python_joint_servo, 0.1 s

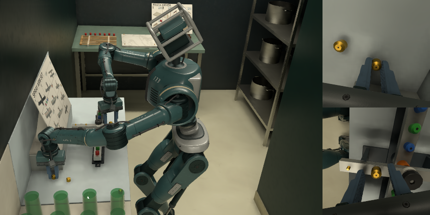R joints 98 14 -98 112 96 -82 166, 332 10 111, -1 -1 -100, 93 36 -1, 43. L joints 85 36 -101 63 93 -76 -63, 576 281 15, -1 0 -100, 100 1 -1, 17. Torso joints 368. Base. Camera 311 1460 1043, -13 -86 -50, -99 12 6
right.servo_j([1.717, 0.242, -1.718, 1.962, 1.668, -1.426, 2.901])
right.gripper.move(0.043)
left.servo_j([1.484, 0.630, -1.762, 1.102, 1.625, -1.332, -1.095])
left.gripper.move(0.017)
torso.move(0.368)
base.move(0.000, 0.000, 0.000)

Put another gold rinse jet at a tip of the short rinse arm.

right.gripper.move(0.046)
left.gripper.move(0.001)
